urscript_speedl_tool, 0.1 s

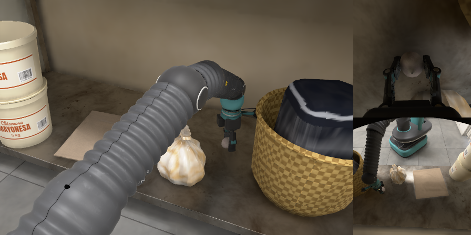R 225 676 830, 11 99 2, 14 0 -99, 47. Camera 870, 3 57 82, 100 -5 0

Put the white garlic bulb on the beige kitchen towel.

speedl(in_tool([-0.141, -0.079, -0.109, 0.05, 0.01, -0.30]), a=5)
rq_move(154)
